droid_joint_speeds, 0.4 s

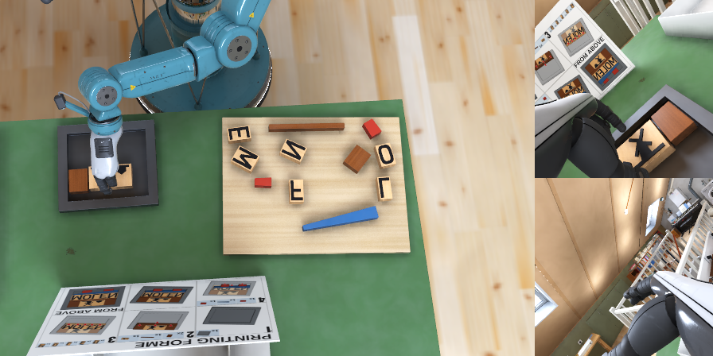R joints 69 3 -33 118 -1 -86 121, 550 -9 529, 64 77 1, 77 -64 1, 96, tips 15 -12 123, 21 106 124, 4 106 125. L joints 51 2 -41 70 -4 -89 64, 609 109 46, 1 0 -100, -87 -50 -1, 39, tips 15 -10 124, 15 -84 126, 6 -43 73. Torso joints 350. Base. Camera 906 518 1492, -29 -7 -96, -42 91 6

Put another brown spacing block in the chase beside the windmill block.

[0.00, 0.00, 0.00, 0.00, 0.00, 0.00, 0.00, 0.00, 0.000, 0.000, 0.000, 0.000, 0.000, 0.000, 0.000, 0.000, 0.000, -0.19, 0.39, 0.26, 0.65, 0.50, -0.05, -0.11, 0.53, 0.002, 0.009, 0.000, 0.000, -0.008, 0.000, 0.000, 0.000, 0.000, 0.001, 0.000, 0.000, 0.000]
